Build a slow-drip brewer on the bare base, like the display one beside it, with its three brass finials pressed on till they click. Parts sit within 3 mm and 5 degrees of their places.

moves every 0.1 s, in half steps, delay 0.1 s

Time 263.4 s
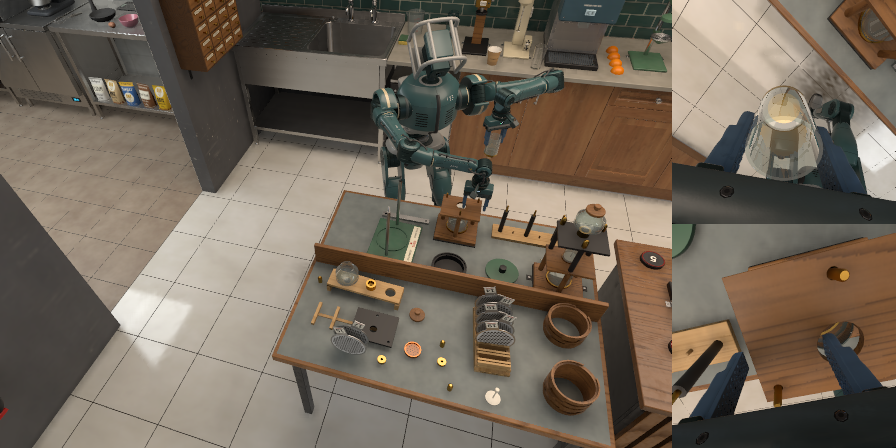C546 R630829586500600501404500528074e558768606 L654788642500600500403500477057e716741684

R491412504
R470420514
R438450530
R414478539 L490502488500504500500
R405490541 L474508466500510500500
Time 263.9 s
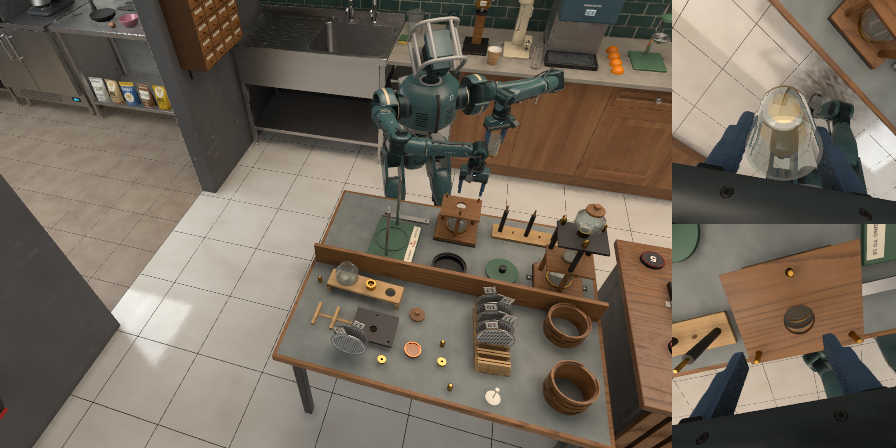C546 R621812590500600501404500527074e549757604 L654788641500600500403500478057e716741684

R405496541e400490497 L461514443500516500500
R403498543e403490504 L450520426500520500500
R403496543e404494510 L444522419500522500500
R405496543e405498517 L440522416498522500500
R405498543e407500523 L440524416498524500500
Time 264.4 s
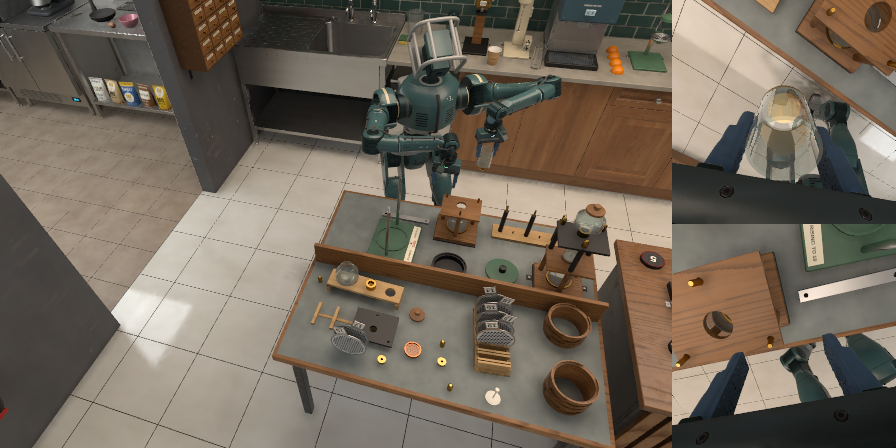C546 R595810601501600500404500527074e522754604 L641793624500600501400500494057e707738666

R405496543 L442524416500524500500
R405496543 L442522414500524500500
R405496543 L442520414498524500500
R409498542500500502500 L443520421498522500500
R418498538 L450520428498520500500
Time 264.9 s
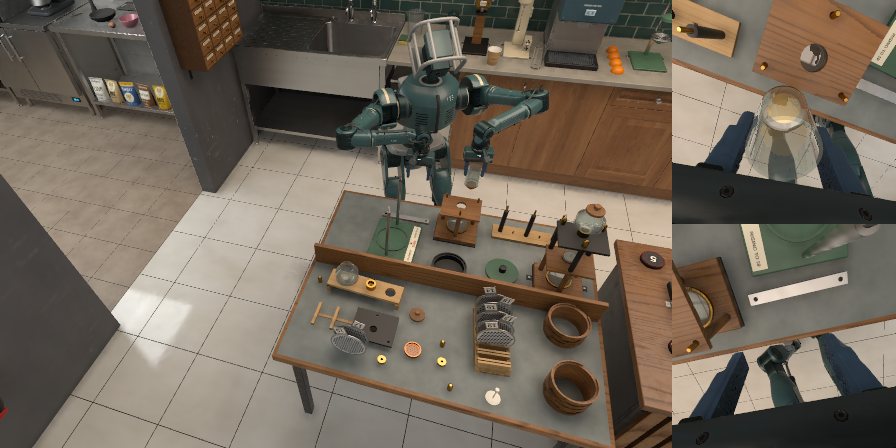C546 R569809613500600500404500528074e496755613 L625800601500600501401500517057e689741646

R435498529 L459516440498516500500e444510466
R453498521 L472510457500512502500
R473498513 L485504474500508502500
L494500489
hold
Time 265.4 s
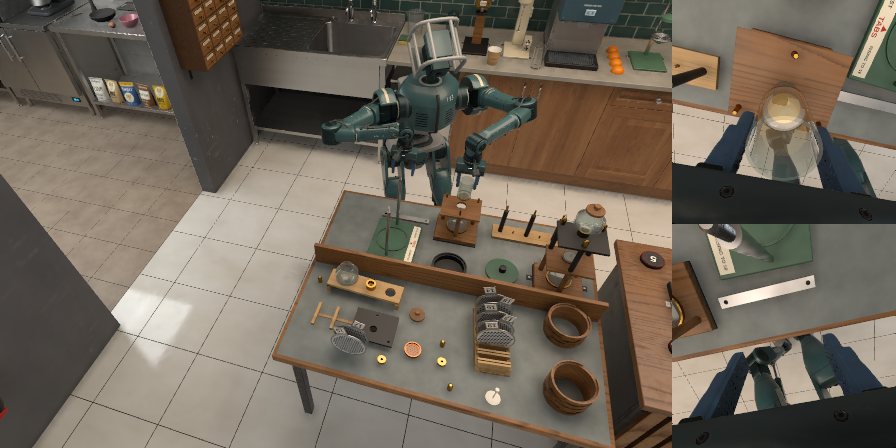C546 R556808619500600500404500527074e481757624 L617804589500600500404500528057e676745637

R500500500
hold
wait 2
L500512502
L500524502
L500528502
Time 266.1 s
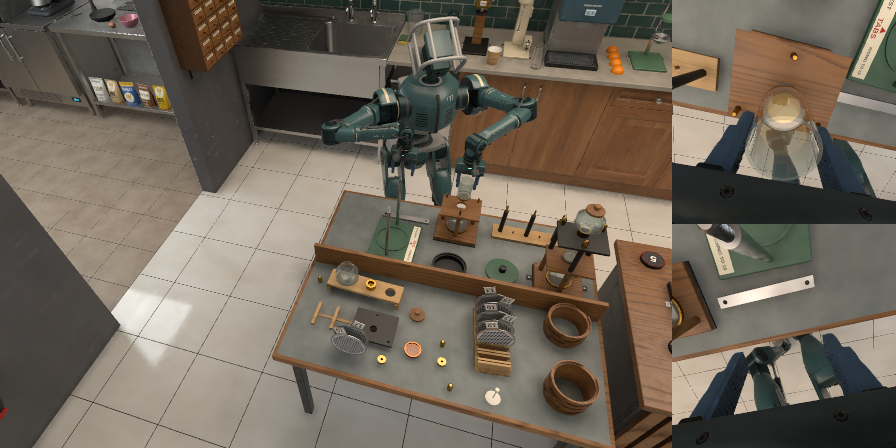C546 R556808619500600500404500527074e481757624 L617805589500600500404500528057e676745637

L500522502
L500516502498500498500
L500514500
L500508500500500500500
hold
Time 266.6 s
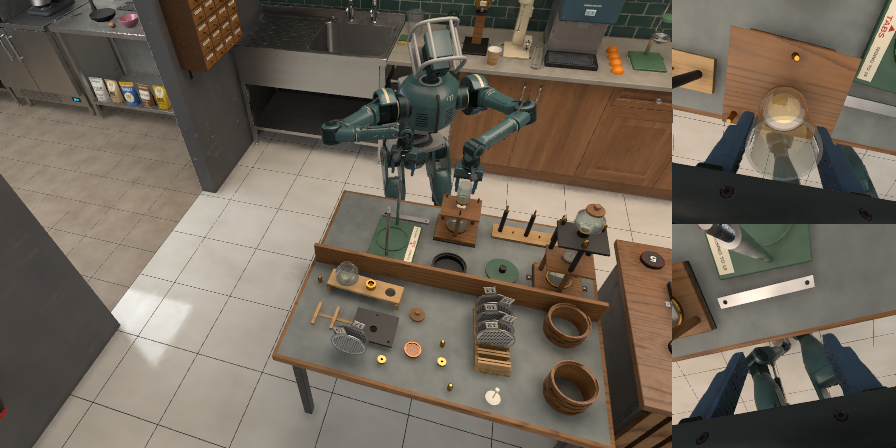C546 R556808619500600500404500527074e481757624 L617811589501600499404501528057e676748636

hold
hold
L500510500
L500522500
L500528500
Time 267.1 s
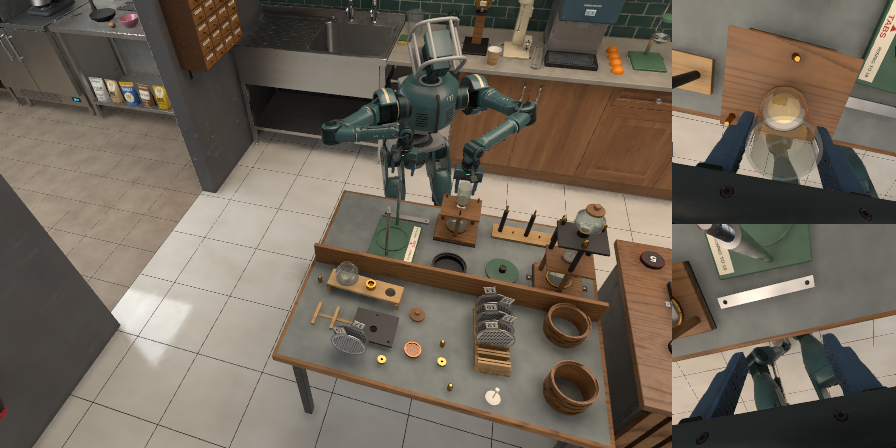C546 R556808619500600500404500527074e481757624 L617813589500600500404500528057e676749636

L500524500
L500516502
hold
hold
hold
L500502500500500500516
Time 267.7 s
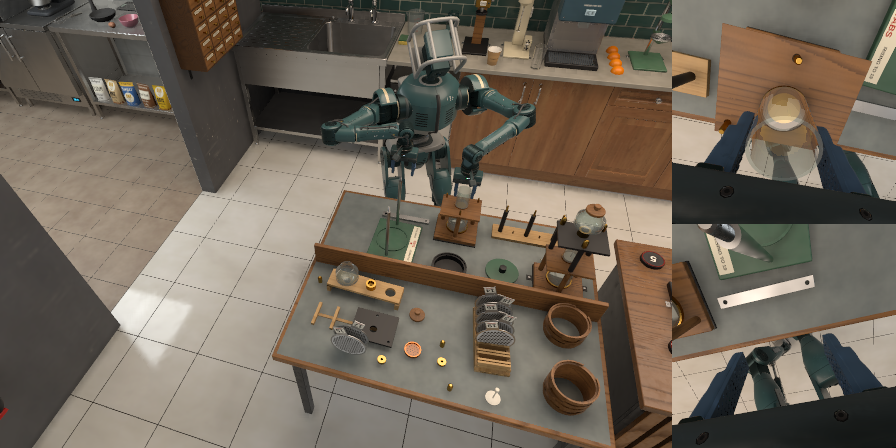C546 R556808619500600500404500527074e481757624 L617817589500600500404500528057e676751636

hold
L500502500
hold
L500484500
L500454500
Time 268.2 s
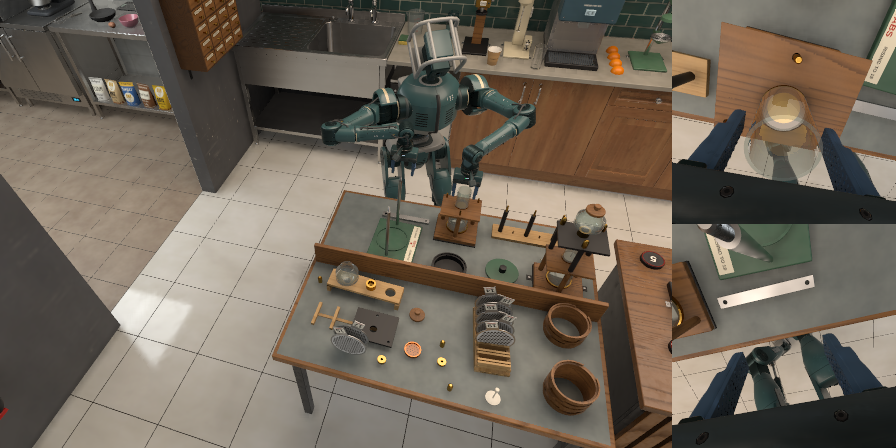C546 R556808619500600500404500527074e481757624 L617817590500600500404500528073e676751636

L504426503
L506408509e506450518
L522420531
L542456562500498500500
L558488584
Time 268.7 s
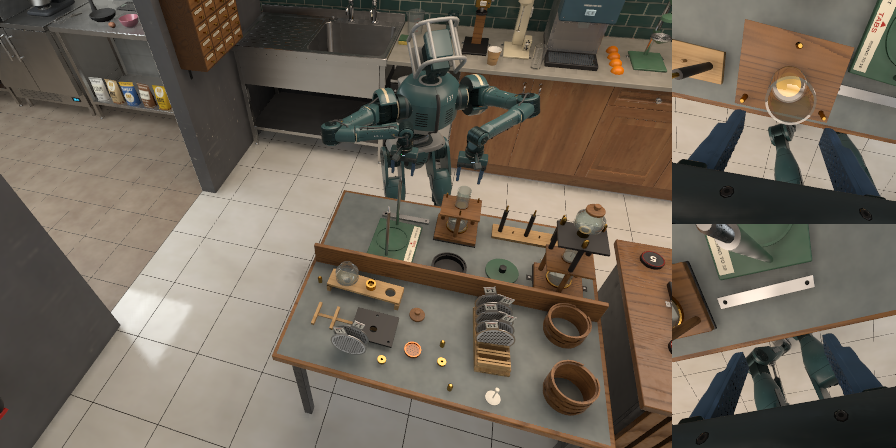C546 R556808619500600500404500527074e481757624 L620798594500600499404500528073e679742640

L563500591502498500500
L563504591502498500500
L563506591500496500500
L562506593e568504576
L562504593502498500500e564504583
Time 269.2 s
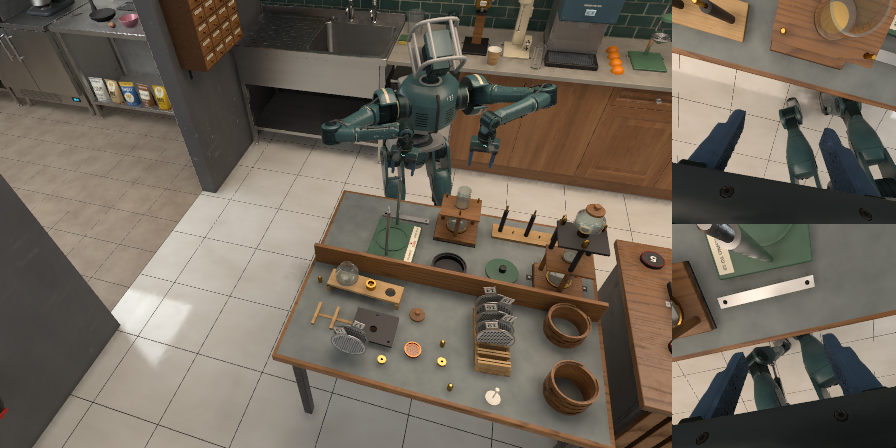C546 R556808619500600500404500527074e481757624 L639798621500600499403500525073e704741661

L559504588
L555504579502498500500
L546504565
L533502548
L519502528
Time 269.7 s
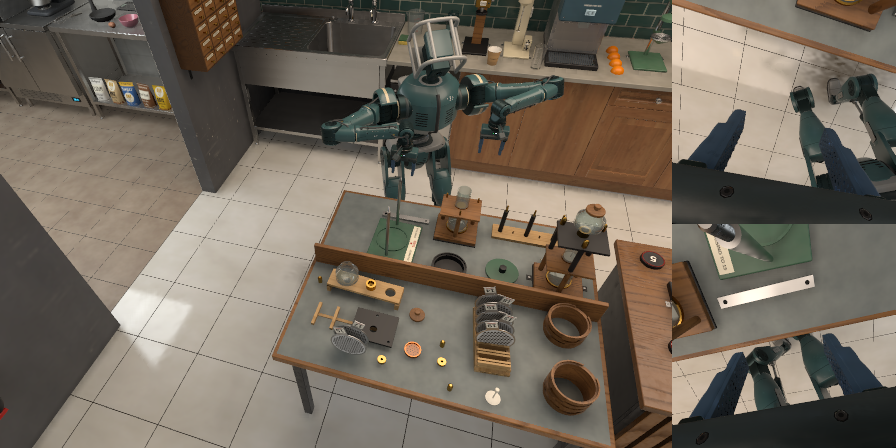C546 R556808619500600500404500527074e481757624 L652799639499600499403499524073e716745678

hold
hold
L500500500
hold
B500499498
B500497494
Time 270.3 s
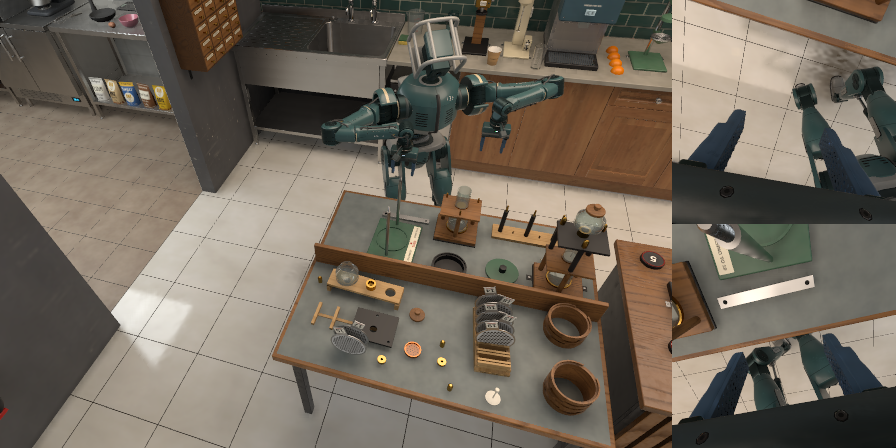C546 R556808619500600500404500527074e481757624 L653799642500600500403500524073e718747682

B499493487
B499490480
B498487473
B498483467
B498480461
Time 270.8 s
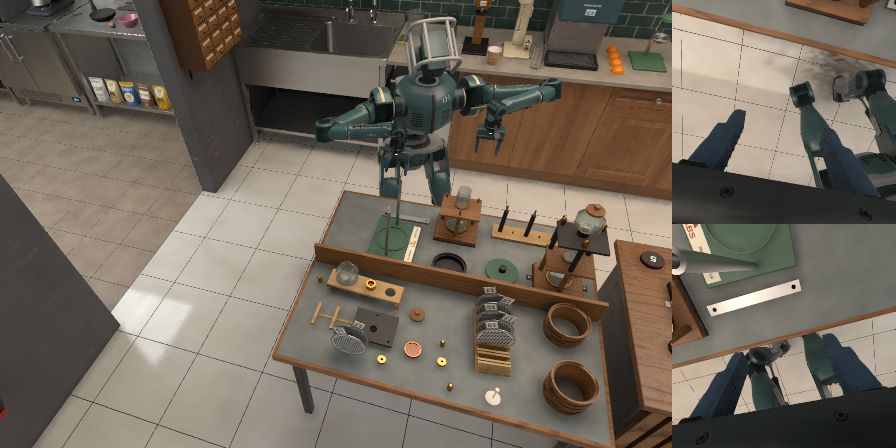C546 R547808620500600500406500533074e473757630 L646799638500600500404500529073e712747674

B497477455
B496475450
B496472445
B496470440
B495468435
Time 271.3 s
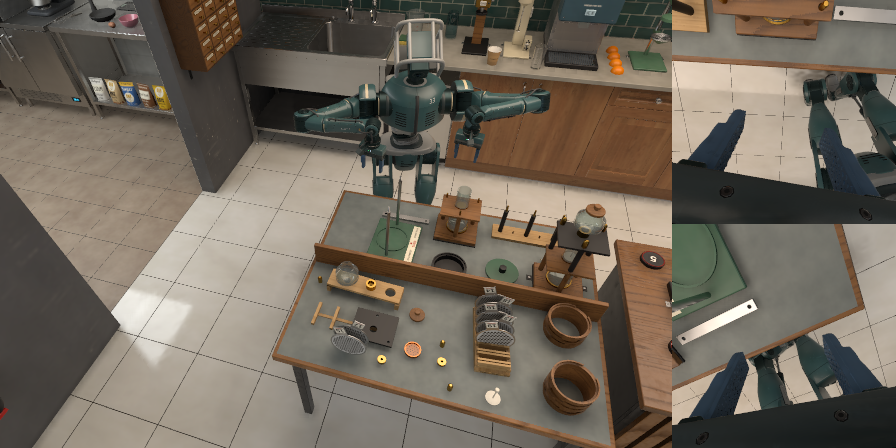C546 R517808630500600500414500551074e442757657 L616799627499600500412500548073e686747647

B495466432
B495465429
L500500500 B494463427
B494462425
B494462423
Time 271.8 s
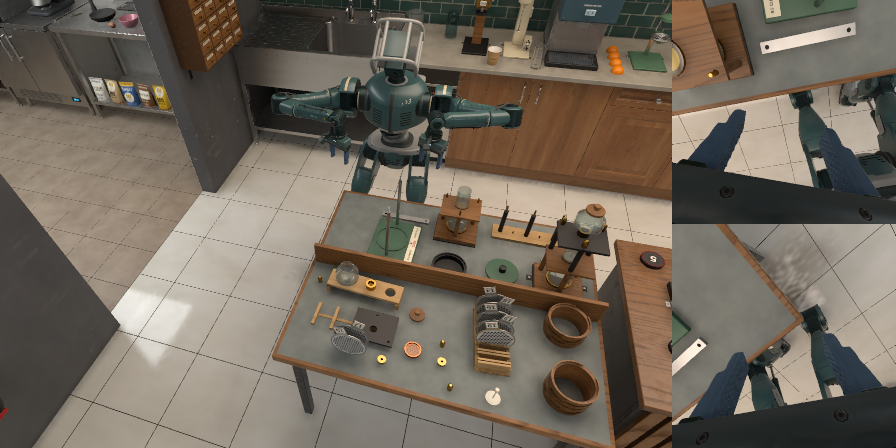C546 R483808648500600500429500570074e420757689 L580799621500600500426499567073e655747627

B494462422
B494461423
B494461424
B494462425
B494464426
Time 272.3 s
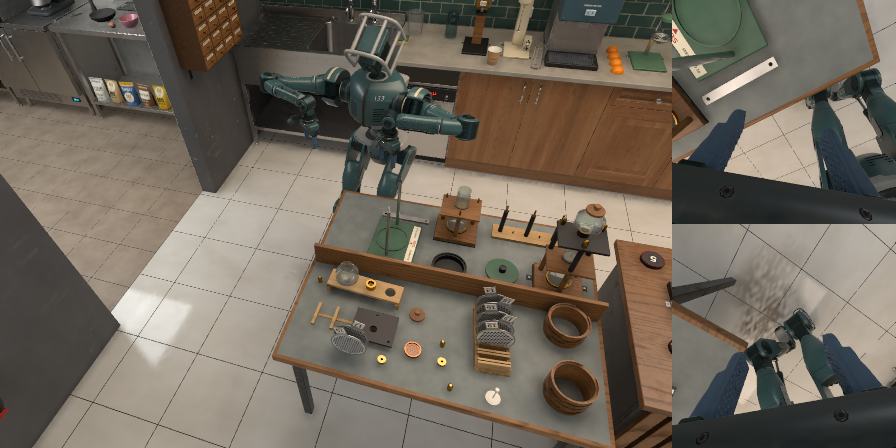C546 R450808681500600500452500588074e401757738 L534799628500600500449500586073e608747611

B494465428
B494466431
B495467435
B496469439
L500500500500498500500 B496472444
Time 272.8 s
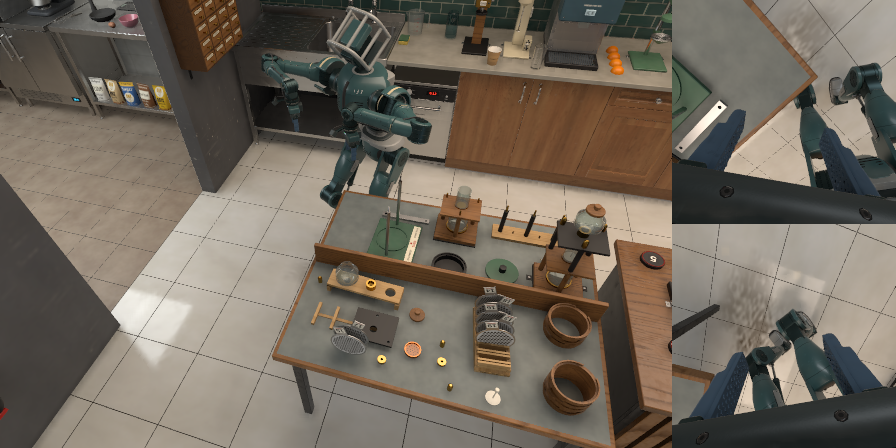C546 R429808718500600500477500597074e397757786 L497799644500600500473500596073e563747608

B496475449
B497477454
B498480460
B498483466
B498486472
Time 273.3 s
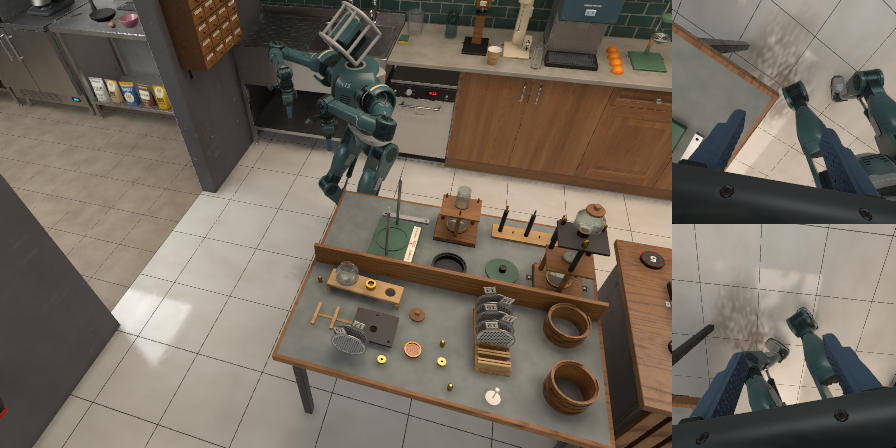C546 R421808747500600500496500600074e402757820 L473799662500600500491500600073e532746614

B499489479
B500493486
B500496492
hold
hold
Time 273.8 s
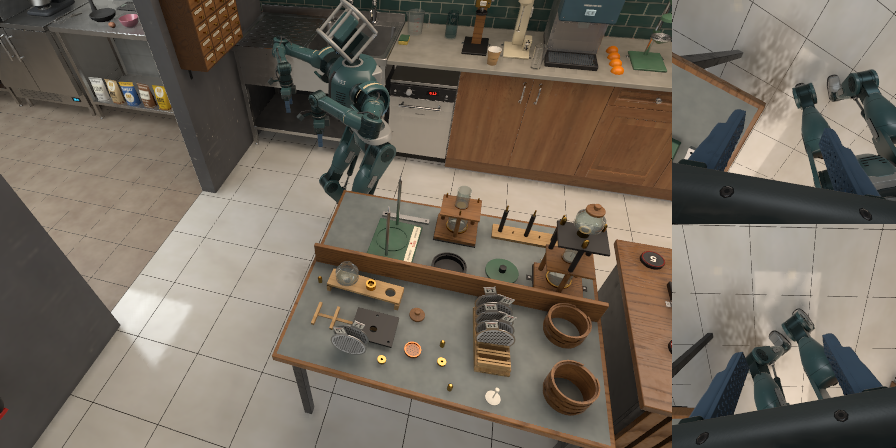C546 R419808759500600500503500600074e406757832 L465799670500600500498500600073e520746618

hold
hold
hold
hold
B502500501
B505500503
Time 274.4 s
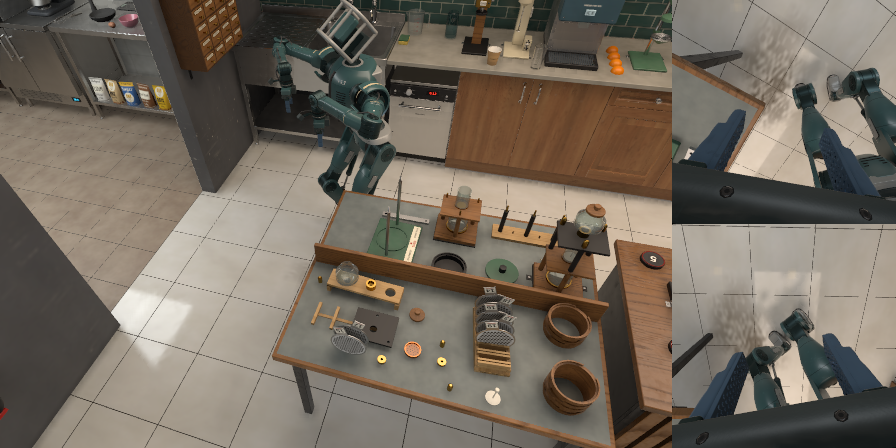C546 R419808758500600500503500600074e406757832 L465799670500600500498500600073e520747618

B509500505
B514500507
B518499509
B521499511
B525500512
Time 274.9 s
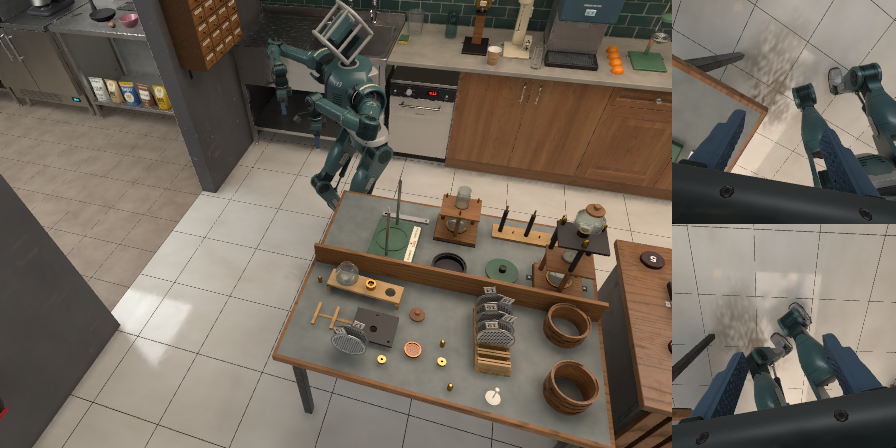C546 R413808753500600500500500600074e399757828 L461799666500600500496500600073e518747615

B529500514
B532500516
B535499519
B539499520
B542500522
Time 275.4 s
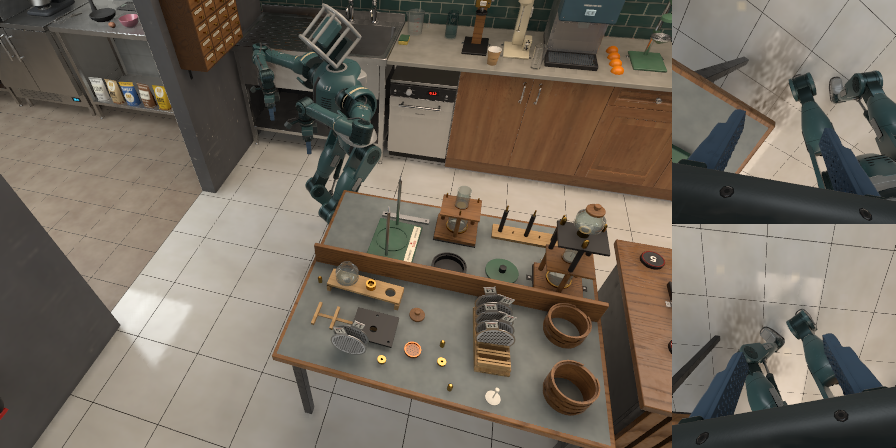C546 R398808739500600500494500600074e380757814 L451799655500600500490500599073e511747609

B545500523
B549500525
B552500526
B554500528
B557500529
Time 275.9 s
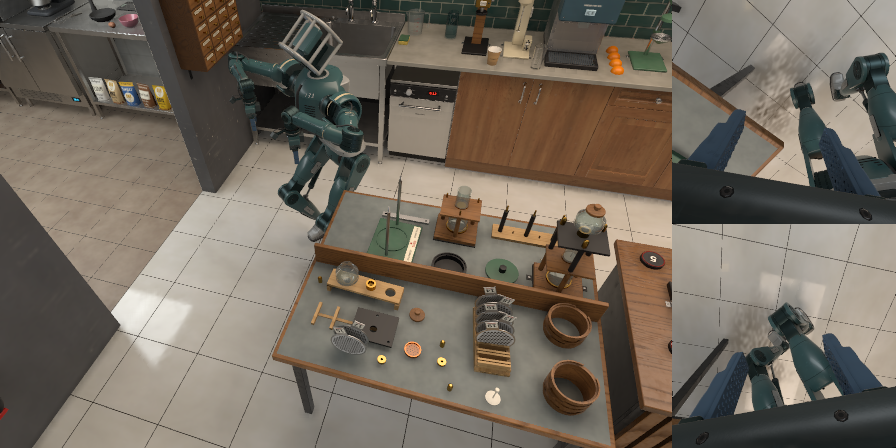C546 R376808716500600500485500599074e352757789 L437799637500600500480500598073e501747597

B560500531
B562500532
B564500533
B566500534
B568500535
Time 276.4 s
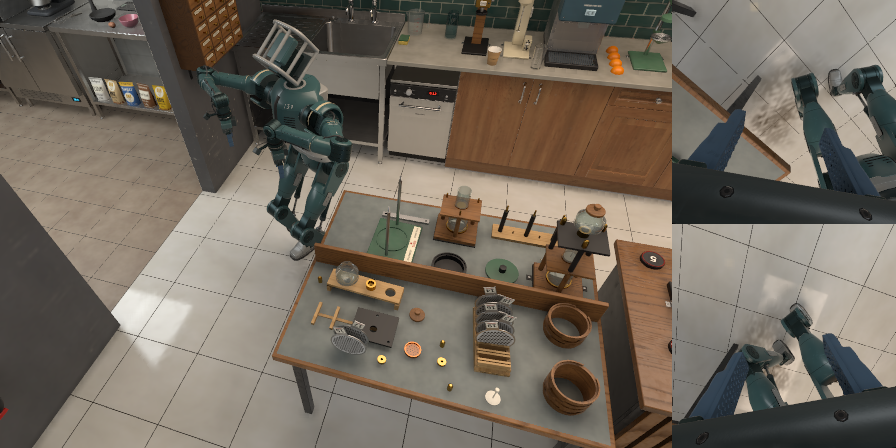C546 R351808684500600500473500596074e320757754 L421799613500600500469500595073e490747581

B569500536
B571500536
B572500537
B573501538
B574501538
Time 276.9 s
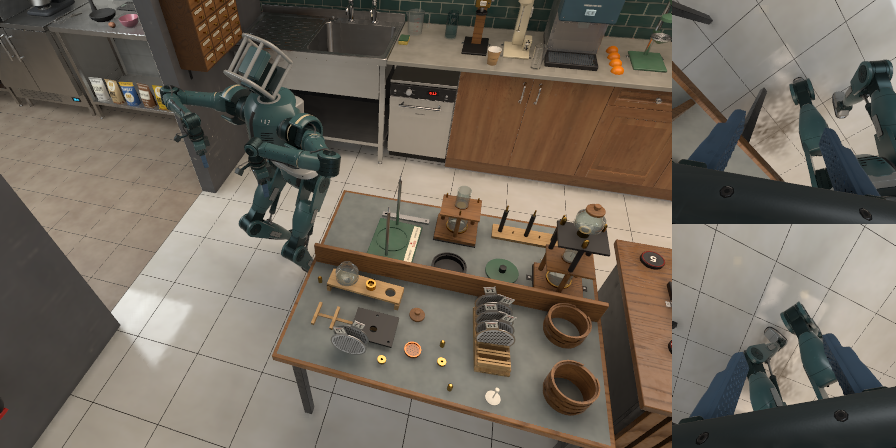C546 R328808644500600500460500592074e288757710 L407799583500600500456500590073e480747561

B575500538
B576500539
B576501539
B576501539
B575500539
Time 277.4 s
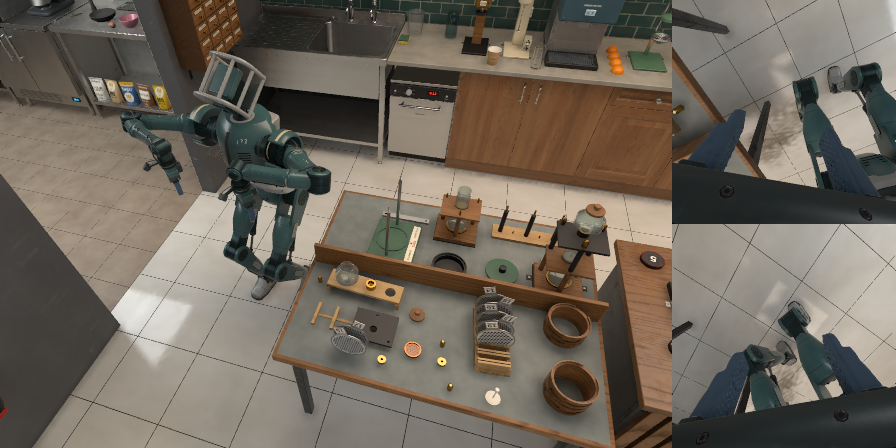C546 R310808597500600500447500585074e260757657 L397799549500600500443500582073e473747538

B575500538
B575501538
B574501538
B573500538
B572500537
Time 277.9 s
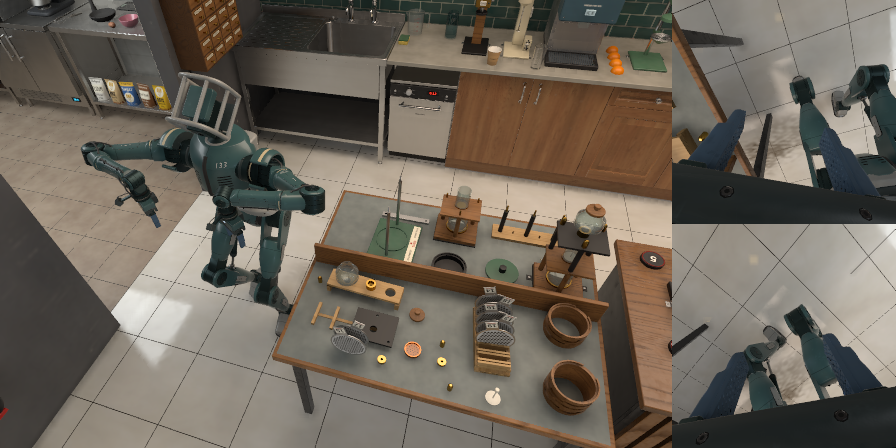C546 R299808549500600500435500576074e241757601 L392799514500600500432500573073e468747515

B571500536
B569500535
B567500535
B566501534
B564500533
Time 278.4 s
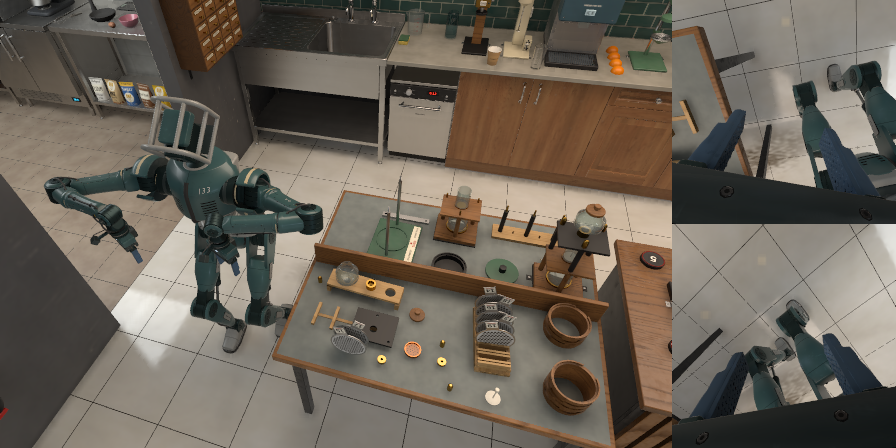C546 R295808504500600500425500567074e230757546 L392799482500600500422500563073e467747492

B561500531
B559500530
B557500529
B554500528
B550500526
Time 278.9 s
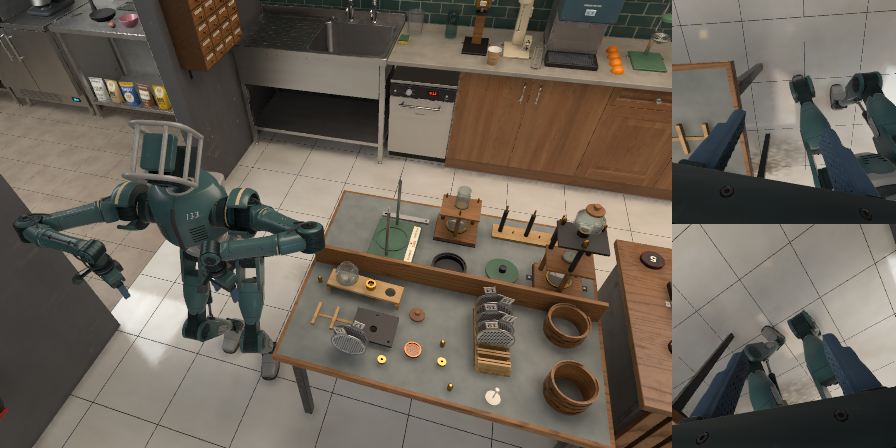C546 R297808464500600500418500558074e227757498 L396799454500600500416500554073e469747473

B547500524
B545499523
B542499522
B538500520
B535500518
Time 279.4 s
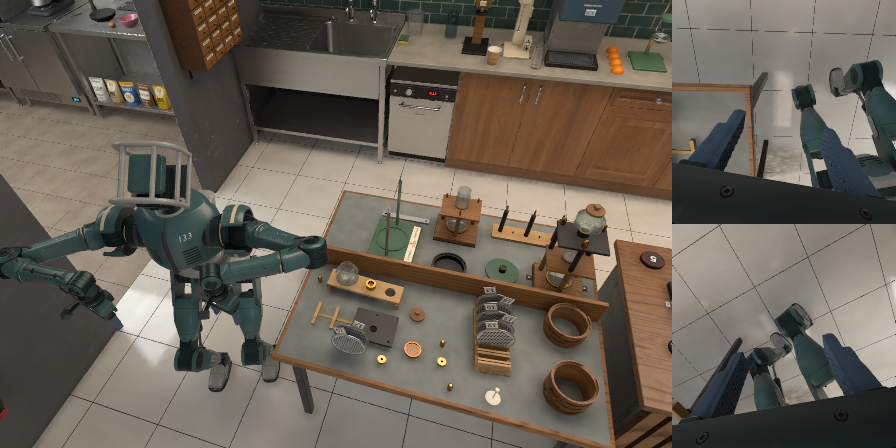C546 R301808435500600500413500550074e229757461 L401799433500600500411500546073e472747458

B531499516
B528499514
B524500512
B520500510
B516500508
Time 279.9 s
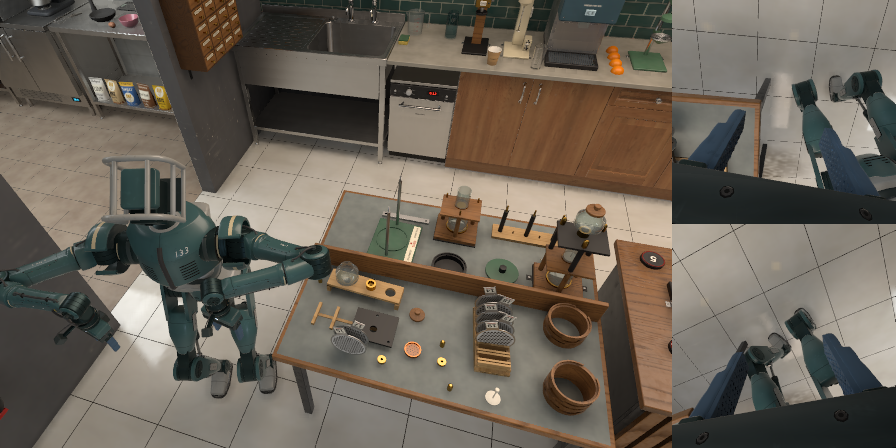C546 R305808415500600500411500545074e232757435 L405799420500600500409500541073e475747447

B512500506
B509500505
B505499503
hold
hold
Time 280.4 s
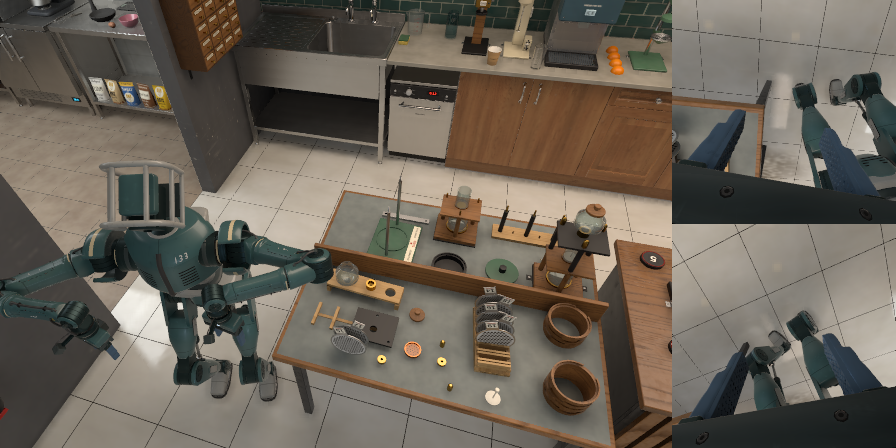C546 R306808411500600500410500543074e233757429 L406799416500600500408500539073e476747445

hold
hold
hold
hold
hold
B502499502
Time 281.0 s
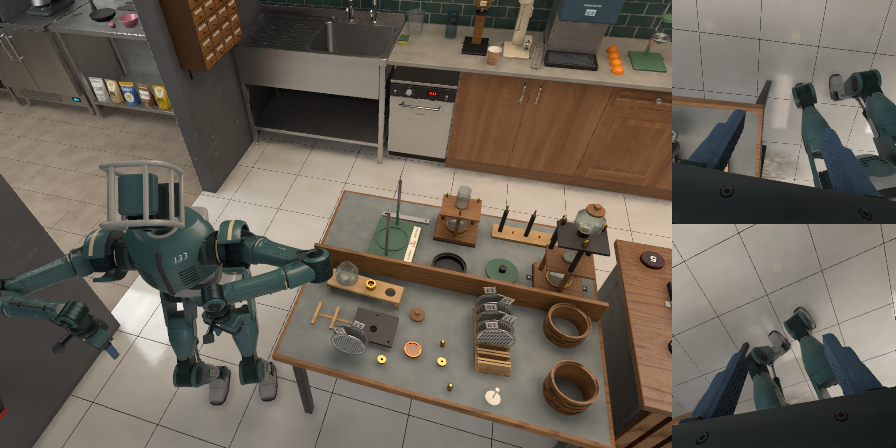C546 R306808411500600500410500543074e233757429 L406799417500600500408500539073e476747445

B505498507
B509497513
B513496518
B518494523
B522493529
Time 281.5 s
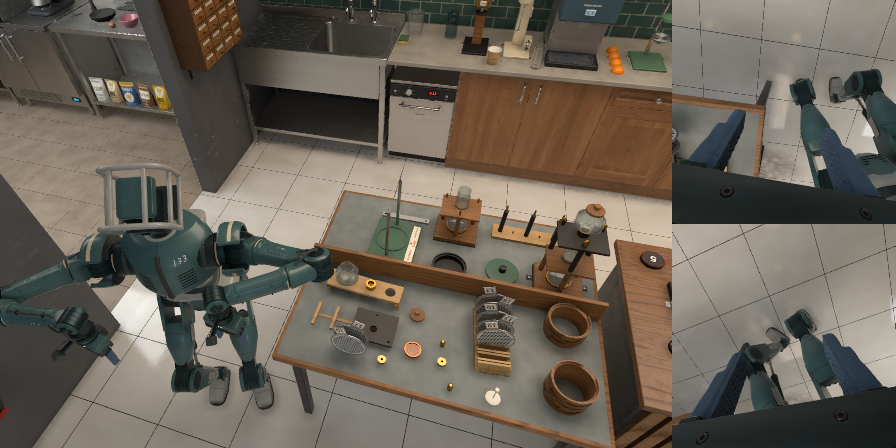C546 R309808404500600500408500540074e234757421 L408799414500600500406500535073e476747446

B525492534
B529491539
B533490544
B536489548
B539488552
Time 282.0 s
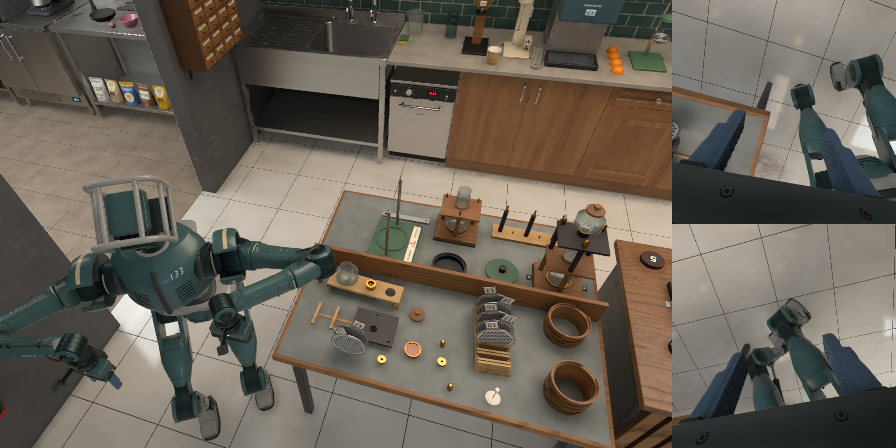C546 R318808383500600500403500526074e242757391 L415799407500600500402500521073e478747448

B542487557
B546486561
B549486565
B551486568
B553485571
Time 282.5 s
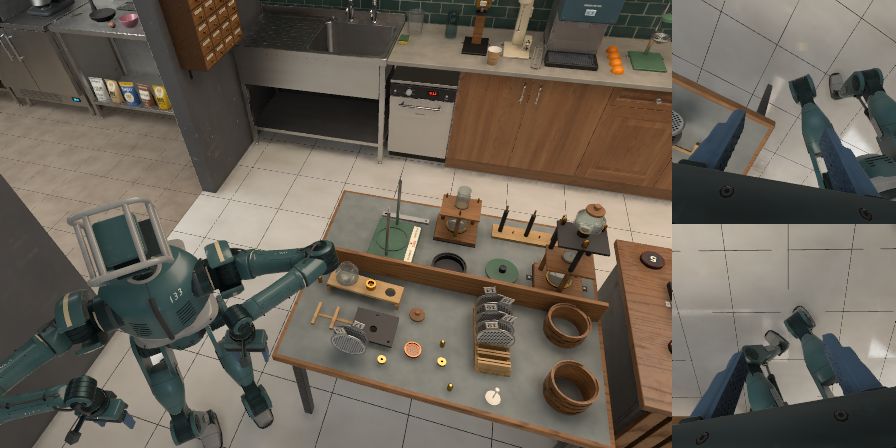C546 R339808353500600500400500503074e262757345 L427799398500600500400500499073e480747453

B556484574
B558484577
B559484580
B561483582
B562483583
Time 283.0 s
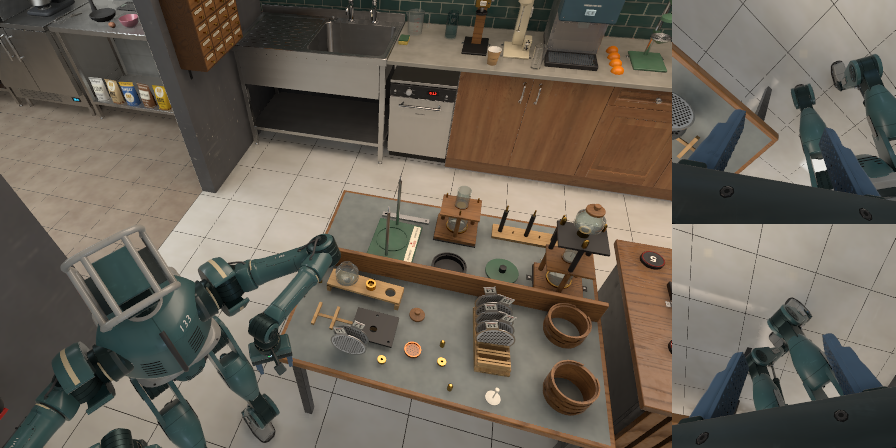C546 R379808320500600500404500471074e313757284 L448799392500600500406500467073e480747460

B563483584
B564483585
B565482585
B565482585
B564482586
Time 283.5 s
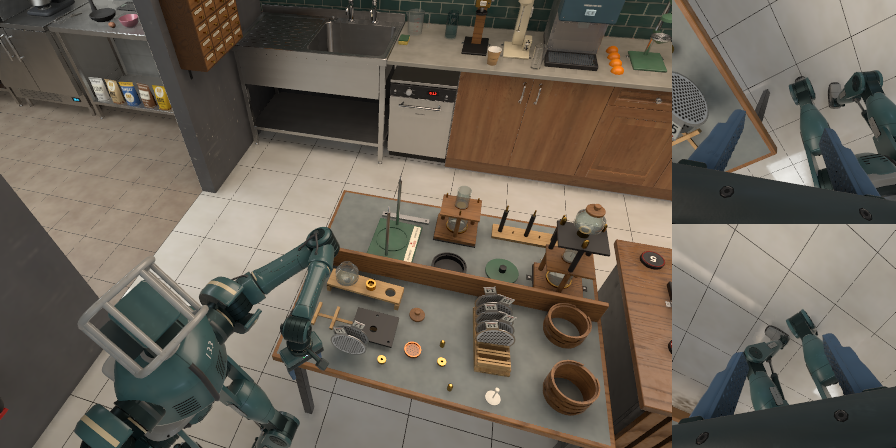C546 R422808303500600500417500445074e362757252 L468799391500600500419500441073e479747466

B564483586
B564483585
B563483583
B561483581
B560484580
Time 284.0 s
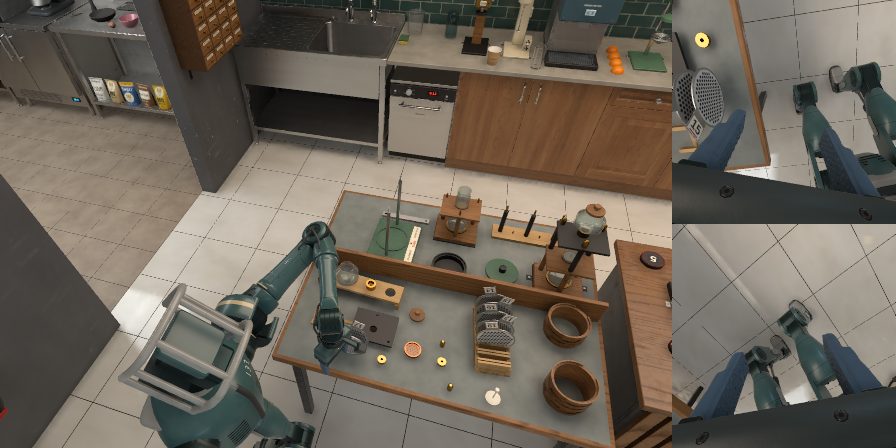C546 R473808299500600500438500421074e433757232 L489799397500600500442500418073e476747472

B559484578
B557484575
B554484572
B551485570
B549486566
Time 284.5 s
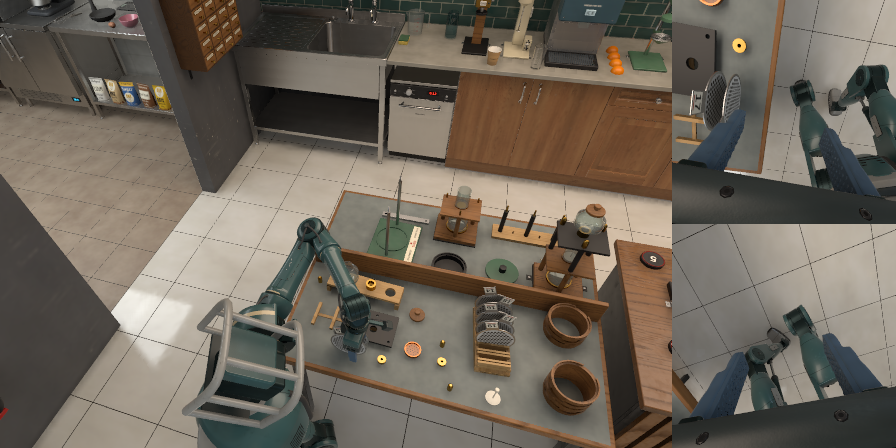C546 R522808311500600500466500406074e512757237 L506799410500600500470500405073e470747477

B547487562
B544487558
B541488555
B537488550
B533489545
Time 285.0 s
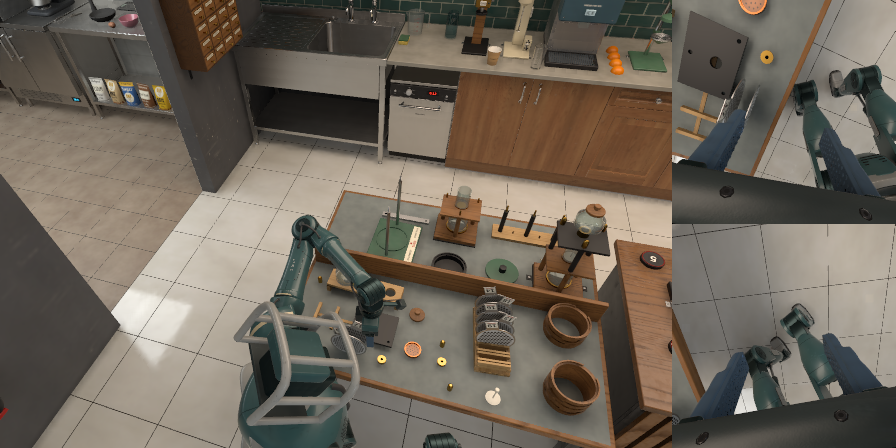C546 R550808327500600500485500401074e551757250 L515799420500600500490500401073e467747478

B530490541
B527492536
B523493531
B519494525
B515495520
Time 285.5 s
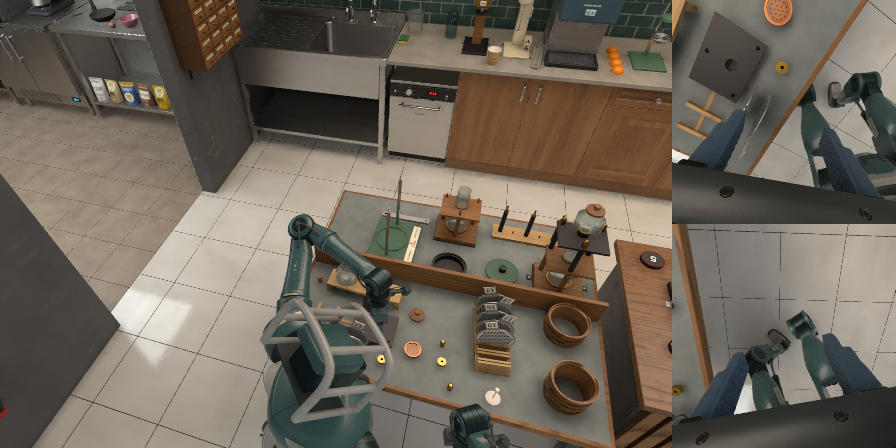C546 R568808341500600500499500400074e581757266 L520799429500600500504500400073e464747479

B511496515
B506497509
B503499504
hold
hold
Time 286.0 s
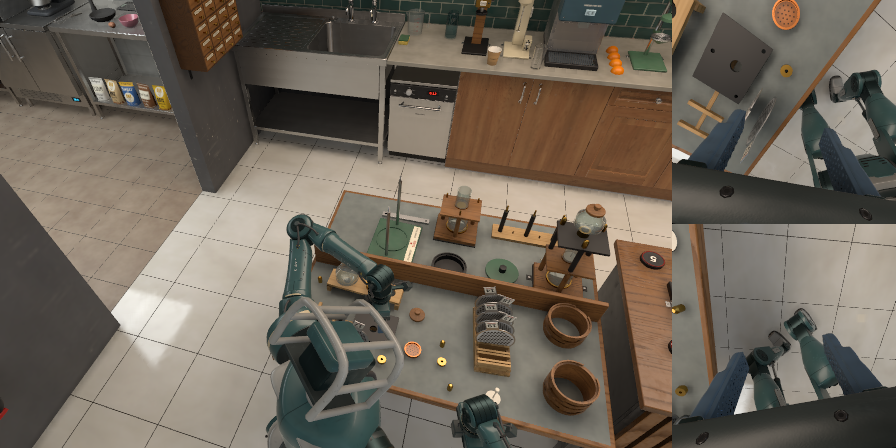C546 R572808345500600500503500400074e590757272 L521799431500600500508500400073e463747480

hold
hold
R517514519500498500496 L514526503500498500500
R535528540500494500490 L530554508500494500503
R548540557500492500500 L545576514500492500500
R556546567500492500495 L551588515500492500503
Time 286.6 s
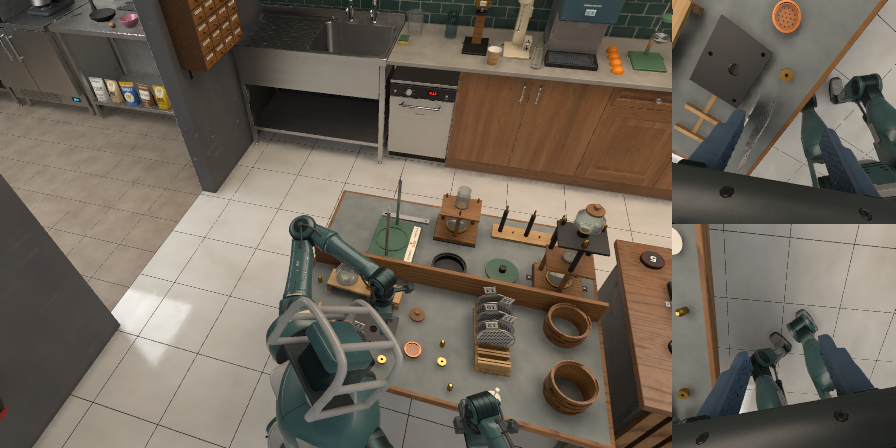C546 R576811349500600500505500400063e592758276 L524804431500600500510500400075e466749480

R560550569500490500500 L551592515500492500500e546528501
R562550570501490498494 L553594516500492500500e550528496
R561550571501490498500 L553594516501492498500
R561548571501490498494 L553594516501490498504
R562548572501490498500e509516569 L553594516501490498500
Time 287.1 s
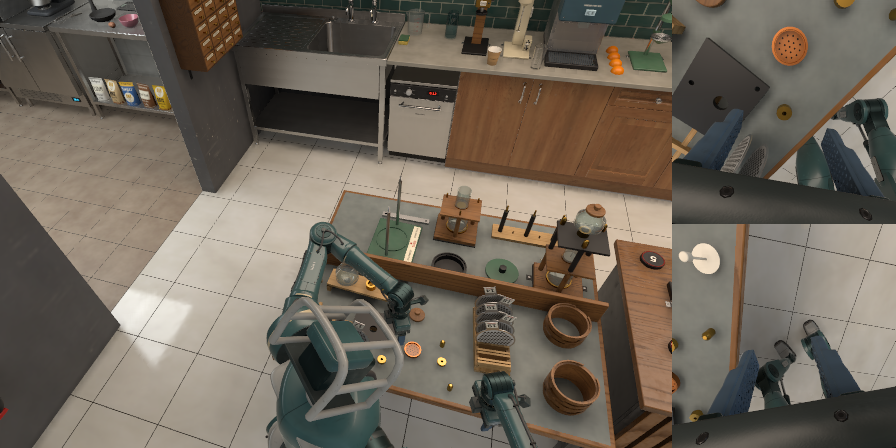C546 R592824368500600499514499401052e597764293 L538829436499600500517500402078e479757480

R563550571500490500494 L553592516500492500500
R562550572500490500500 L549584514500492500500
R559550570503492499495 L543576513501492498500
R556544564503492499500 L534558510
R549538555501492498500 L522538506499498497503
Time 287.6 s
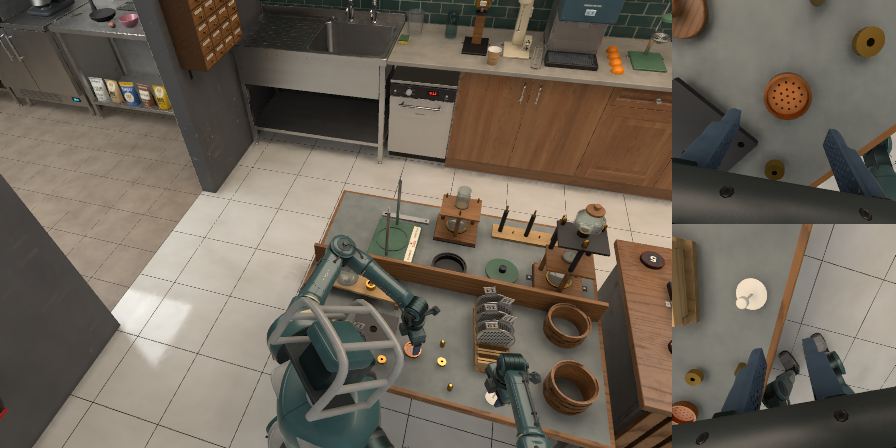C546 R608838387499600499522500403036e598771314 L551853439499600500526500403082e492769476

R535528543501494498500 L511518504
R524518530 L502504501500498500500
R513508517501498498500 L501498498
hold
hold
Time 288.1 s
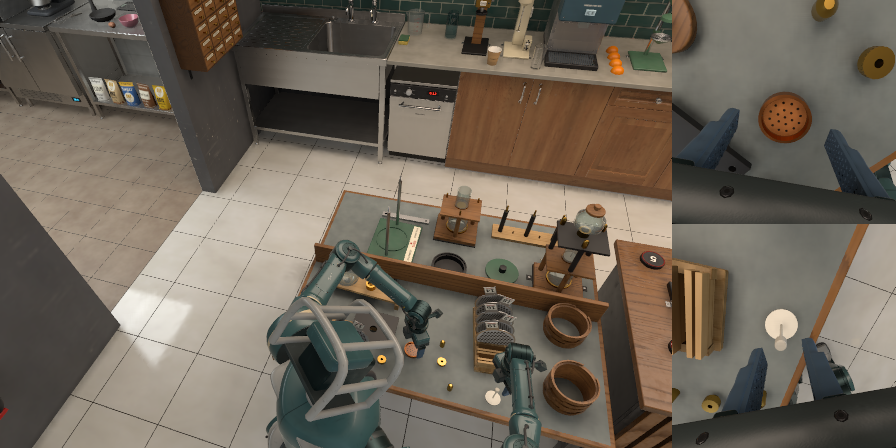C546 R617845397500600500527500404035e595776327 L554858440500600500527500404085e495772475

hold
L495518497
L491538495e507512495
L493546496
L498544499
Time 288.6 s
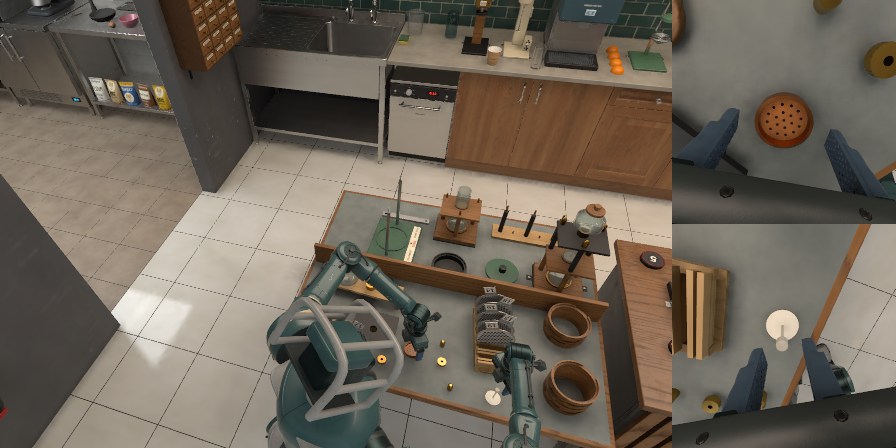C546 R617845397500600500527500404035e595775327 L553864439500600500527500404085e495774474

L500528500
hold
L499500502501502498500
hold
L500500500500500500500
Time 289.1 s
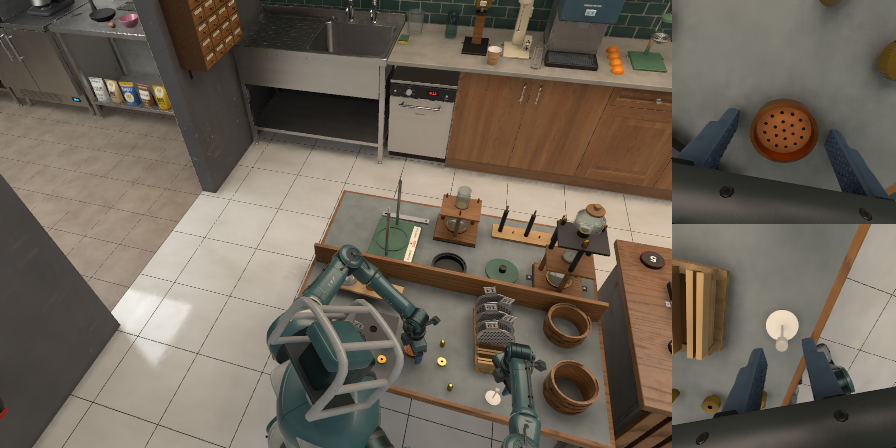C546 R617845397500600500527500404035e595775327 L553868439500600500527500404085e496776473

L500500500500500500465
L500500500500500500500
hold
hold
hold
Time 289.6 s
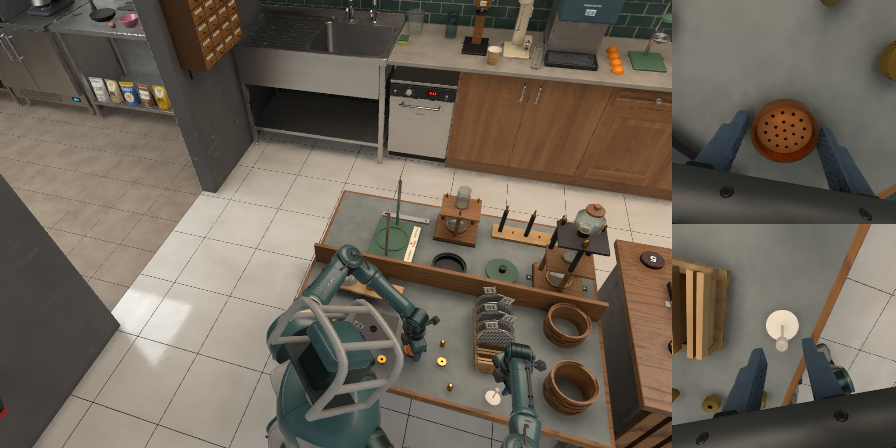C546 R617845397500600500527500404035e595775327 L553868439500600500527500404060e496776473

hold
hold
hold
R495514501
R487530502
R490538501
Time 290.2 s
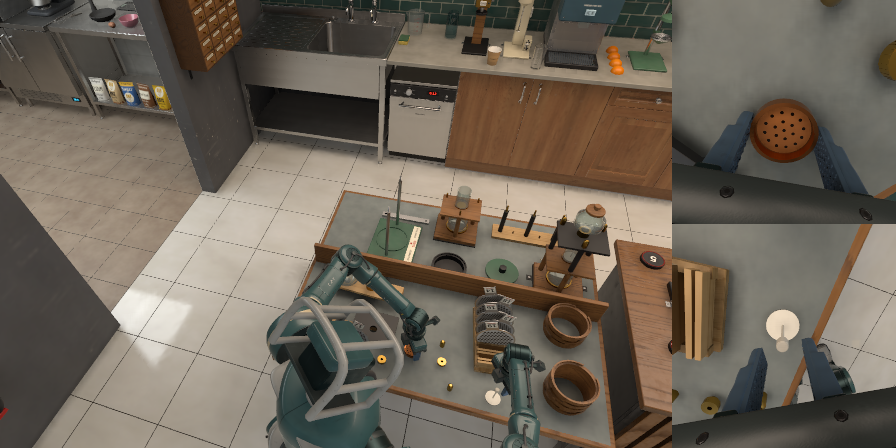C546 R616847398500600500527500404035e595776327 L553868439500600500527500404059e496776473

R497536501e496514507
R500524500e497506501
hold
hold
hold
